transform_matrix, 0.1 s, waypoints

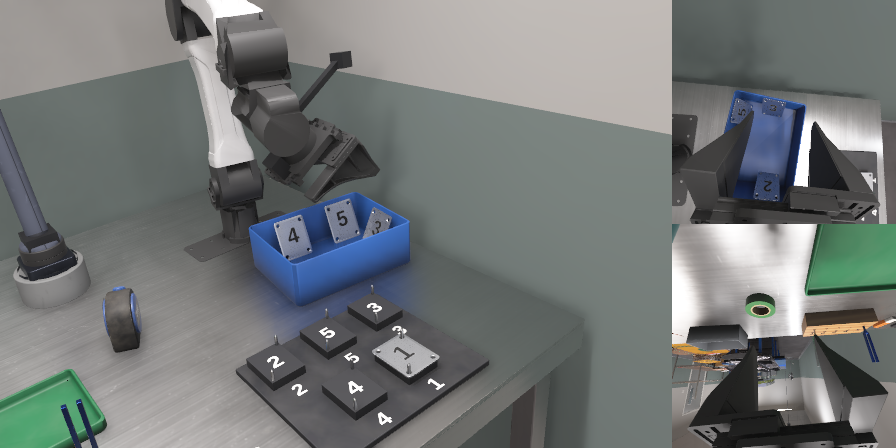R 306 -302 122, 64 4 -77, -13 99 -6, 75. L 282 386 165, 8 60 -79, 99 -11 1, 75. Camera 910 -135 476, -71 54 -45, 63 77 -8
right matrix: -0.756 -0.133 0.641 0.306 -0.142 0.989 0.039 -0.302 -0.639 -0.062 -0.767 0.122; gripper: 0.075
left matrix: 0.082 0.994 0.077 0.282 0.789 -0.112 0.603 0.386 0.608 0.011 -0.794 0.165; gripper: 0.075

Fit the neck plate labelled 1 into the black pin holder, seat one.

right matrix: -0.756 -0.135 0.641 0.306 -0.143 0.989 0.039 -0.301 -0.639 -0.062 -0.767 0.123
left matrix: 0.082 0.994 0.077 0.285 0.789 -0.112 0.603 0.384 0.608 0.011 -0.794 0.172
